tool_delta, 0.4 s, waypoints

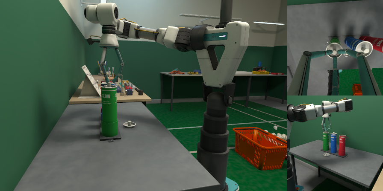R -156 101 848, 0 100 0, 34 0 94, 21, tips 0 -17 198, 14 8 199, -15 8 199. Base. Camera 374, 0 20 98, 100 -2 0

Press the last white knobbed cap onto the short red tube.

R471617447500500448505t500497501i503501500m498501500 B500500500
